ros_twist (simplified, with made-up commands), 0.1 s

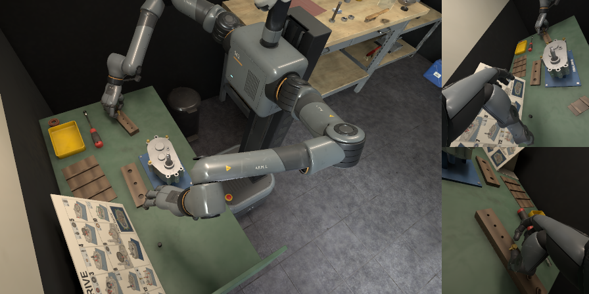R 581 -292 860, 0 0 -100, 79 61 0, 10, tips 17 27 108, 26 65 109, 6 44 75, -13 40 66. L 587 319 1069, -1 0 -100, -57 82 0, 96, tips 17 22 117, 30 -115 118, 6 -116 119, -19 -116 116. Base. Camera 689 599 1807, -37 -44 -82, -85 52 10

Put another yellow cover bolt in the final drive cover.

right_twist: {linear: {x: -0.001, y: 0.000, z: -0.037}, angular: {x: 0.00, y: 0.00, z: 0.00}}
right_gripper: {position: 0.010}
right_thumb: {thumb_x: 0.000, thumb_y: 0.000, thumb_z: 0.000}
right_index: {index_x: 0.000, index_y: 0.000, index_z: 0.000}
right_middle: {middle_x: 0.000, middle_y: 0.000, middle_z: 0.000}
right_ring: {ring_x: 0.000, ring_y: 0.000, ring_z: 0.000}
left_twist: {linear: {x: 0.000, y: 0.000, z: 0.000}, angular: {x: 0.00, y: 0.00, z: 0.00}}
left_gripper: {position: 0.096}
left_thumb: {thumb_x: 0.000, thumb_y: 0.000, thumb_z: 0.000}
left_index: {index_x: 0.000, index_y: 0.000, index_z: 0.000}
left_middle: {middle_x: 0.000, middle_y: 0.000, middle_z: 0.000}
left_ring: {ring_x: 0.000, ring_y: 0.000, ring_z: 0.000}
cmd_vel: {linear: {x: 0.000, y: 0.000}, angular: {z: 0.00}}
